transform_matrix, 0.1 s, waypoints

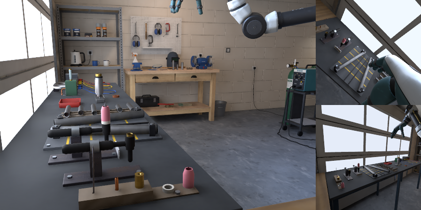R 508 -509 485, 1 0 -100, 100 0 1, 96, tips 15 -12 123, 21 106 124, 4 106 125, -13 107 122, -28 104 102. Base. Camera 1097 414 320, -43 -88 -20, -90 44 0
matrix: 0.000 1.000 0.006 0.508 1.000 0.000 0.002 -0.509 0.002 0.006 -1.000 0.485; gripper: 0.096; thumb: 0.015 -0.012 0.123; index: 0.021 0.106 0.124; middle: 0.004 0.106 0.125; ring: -0.013 0.107 0.122; little: -0.028 0.104 0.102
base: 0.000 0.000 0.000

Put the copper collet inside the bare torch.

matrix: 0.106 0.994 -0.032 0.513 0.994 -0.106 -0.005 -0.501 -0.009 -0.031 -0.999 0.451
